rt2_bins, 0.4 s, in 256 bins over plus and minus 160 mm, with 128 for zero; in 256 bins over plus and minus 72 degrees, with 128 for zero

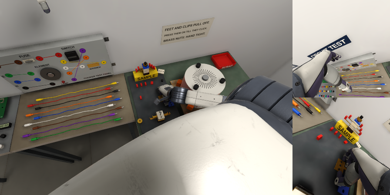R 392 -349 787, 0 0 -100, 97 -24 0, 22, tips 16 21 106, 17 73 107, 7 43 68, -10 40 60, -21 39 54. L 623 -35 1322, 0 0 -100, -100 0 0, 96, tips 15 12 123, 21 -106 124, 4 -106 125, -13 -107 122, -28 -104 102. Base. Head -34 60. Camera 105 -37 1523, 41 -28 -87, -56 -83 0

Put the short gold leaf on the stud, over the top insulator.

0 126 130 149 128 128 128 236 128 128 128 128 128 128 128 128 125 128 129 127 127 129 126 128 128 128 128 128 128 0 128 128 128 128 128 128 128 128 128 128 128 128 128 128 128 128 128 128 128 128
